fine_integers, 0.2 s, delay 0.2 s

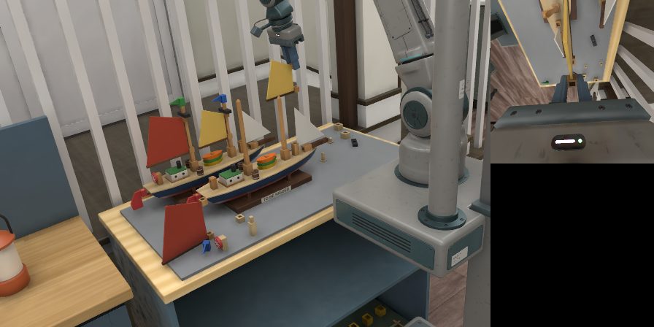R 560 -8 353, 0 -22 -98, 100 -1 0, 16. Base. Camera -566 868 703, 78 -46 -42, -55 -82 -13
55981,-751,35322,21210,20901,-2287,1634,0,0,0

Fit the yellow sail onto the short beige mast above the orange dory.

53045,6428,39349,21361,20877,-2241,15,1,0,-3
